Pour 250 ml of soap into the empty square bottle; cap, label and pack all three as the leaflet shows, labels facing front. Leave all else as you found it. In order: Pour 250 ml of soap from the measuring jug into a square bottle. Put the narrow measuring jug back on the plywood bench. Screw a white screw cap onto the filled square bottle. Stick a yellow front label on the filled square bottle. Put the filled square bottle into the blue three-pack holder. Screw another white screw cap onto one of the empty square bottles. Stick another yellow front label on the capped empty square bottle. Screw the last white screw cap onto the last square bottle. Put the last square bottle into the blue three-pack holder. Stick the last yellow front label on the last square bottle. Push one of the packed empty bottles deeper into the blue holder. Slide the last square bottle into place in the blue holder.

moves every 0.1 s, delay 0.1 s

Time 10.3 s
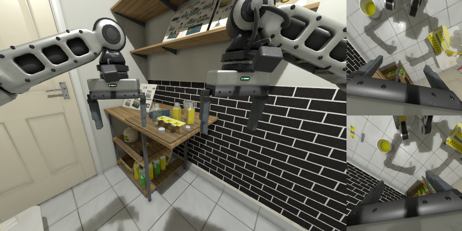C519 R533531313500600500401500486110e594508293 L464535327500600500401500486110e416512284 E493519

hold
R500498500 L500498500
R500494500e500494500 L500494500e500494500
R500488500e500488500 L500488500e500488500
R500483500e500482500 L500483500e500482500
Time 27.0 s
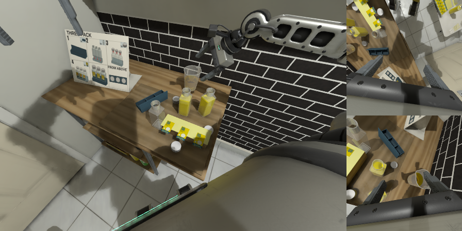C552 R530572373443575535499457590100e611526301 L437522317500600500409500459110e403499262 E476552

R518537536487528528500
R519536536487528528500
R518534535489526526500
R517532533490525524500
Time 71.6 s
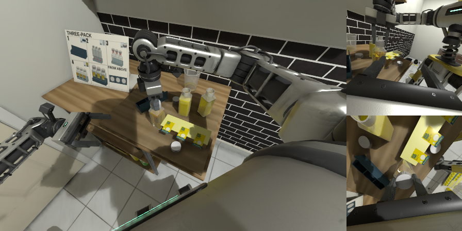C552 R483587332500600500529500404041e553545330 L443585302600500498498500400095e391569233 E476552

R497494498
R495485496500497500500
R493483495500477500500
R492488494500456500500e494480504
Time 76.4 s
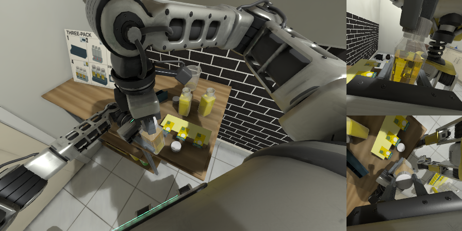C552 R485566294500600500535500406041e545523331 L491585290583500444444500417052e414574257 E476552

R499500500500543501500
R499500500500554501500
R499499499500556501500
R499499499500556501500
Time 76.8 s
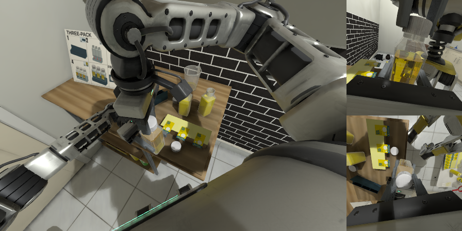C552 R485566294500600500476500403041e545522331 L491585290583500444444500417052e414574257 E476552

R499499500500556501500
R499500500499556501500e503490499
R499500500499556501500
R500499500500556501500
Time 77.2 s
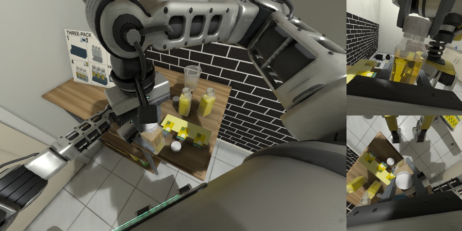C552 R485566294500600500408501460041e546518331 L491586290583500444444500417052e414574257 E476552

R499500500500556501500
R499500500500556501500
R499499500500556501500
R499499500500555501500
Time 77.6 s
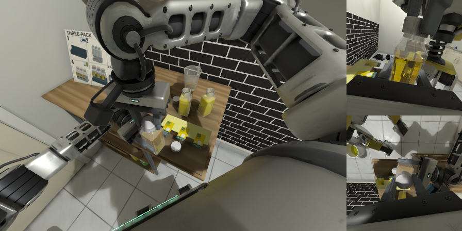C552 R485566294501600501408500539041e546516331 L491586290583500444444500417052e414574257 E476552

R499500500500555501500e503491499
R499500500500556501500
R499499500500556501500
R499499500500555501500
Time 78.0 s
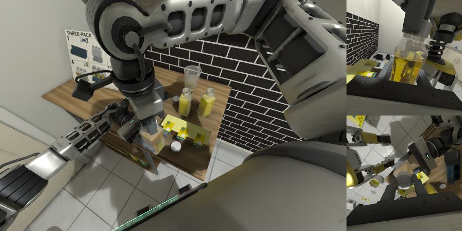C552 R485567294501600501456500590041e547513330 L491586290583500444444500417052e414574257 E476552

R499500500500555501500e503490498
R499500500500556501500
R499499500500556502500
R500499500500555502500
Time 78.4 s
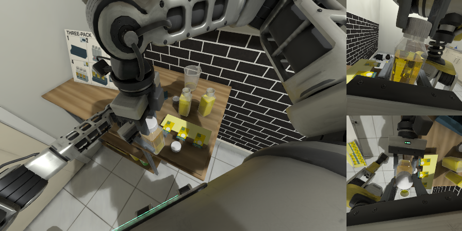C552 R485566294501600500535499594041e547509329 L491586290583500444444500417052e414574257 E476552

R499499500500555501500
R499500500500556501500e502488497
R499500499500556501500
R500499499500555501500
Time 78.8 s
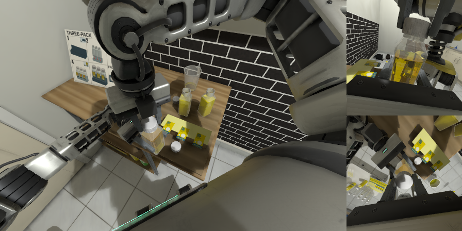C552 R485567294501600500596499530041e548504328 L491586290583500444444500417052e414574257 E476552

R499499500500556501500
R499499500500557501500
R499500500500554501500e502487495
R500500500500537501500
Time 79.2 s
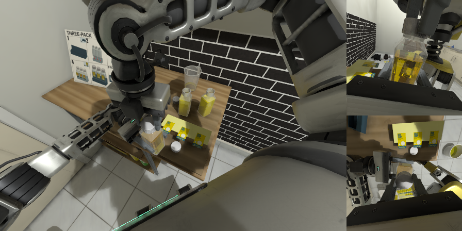C552 R485567294500600500590500457042e548499326 L490586289580500440440500420052e415574258 E476552

R500499500500518501500
hold
R499500500
L501500502500496501534
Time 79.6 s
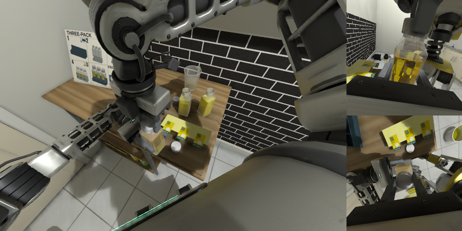C552 R485567294500600501584500446041e548498326 L491586290581500441441500419052e415574258 E476552

hold
hold
hold
L497500502
